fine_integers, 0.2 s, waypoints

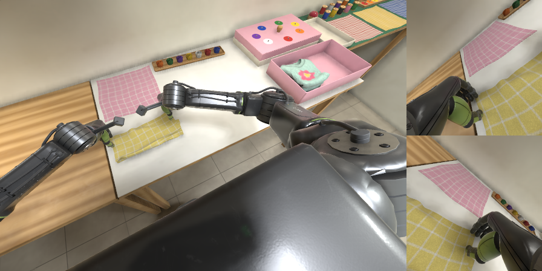R 518 -93 21, 1 0 -100, 100 0 1, 27, tips 15 25 124, 21 68 126, 4 68 125, -13 68 122, -27 71 109. L 502 150 22, 0 1 -100, -100 -5 0, 28, tips 15 -25 125, 21 -68 125, 4 -68 126, -13 -69 122, -27 -71 110. Base. Head -27 60. Camera 82 -30 569, 44 -23 -87, -46 -89 0
51830,-9330,2061,22175,22191,133,2749,1504,2543,12434,2093,6785,12555,374,6800,12531,-1266,6850,12163,-2748,7117,10935,50217,15029,2198,-22798,21581,85,2770,1526,-2548,12460,2069,-6831,12545,392,-6806,12552,-1263,-6885,12161,-2734,-7060,10963,0,0,0,-4789,10524

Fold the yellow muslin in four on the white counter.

51870,-9390,1853,22176,22192,132,2736,1549,2511,12484,2089,6772,12554,382,6788,12555,-1263,6857,12160,-2800,7112,10868,50249,14986,1884,-22761,21546,261,2750,1529,-2525,12462,2132,-6781,12596,395,-6814,12549,-1284,-6889,12185,-2730,-7080,10964,-6,15,-1,-4789,10524
